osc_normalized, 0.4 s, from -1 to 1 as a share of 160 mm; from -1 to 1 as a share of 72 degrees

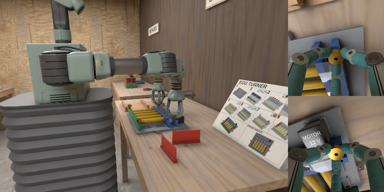R 555 79 69, 0 -1 -100, -75 -66 1, 20, tips 0 -17 146, 16 9 146, -16 10 146. L 551 389 68, -1 0 -100, 94 33 -1, 20, tips 0 17 146, 15 -10 146, -16 -9 146. Base. Camera 170 -808 387, 22 95 -21, 97 -23 -2

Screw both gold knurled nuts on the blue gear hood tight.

[0.004, 0.004, -0.001, -0.001, -0.001, -0.663, 0.93, 0.000, 0.000, 0.000, 0.000, 0.000, 0.000, 0.000, 0.000, 0.000, 0.003, 0.000, 0.000, -0.003, -0.002, -0.677, 0.93, 0.000, 0.000, 0.000, 0.000, 0.000, 0.000, 0.000, 0.000, 0.000, 0.000, 0.000, 0.000]
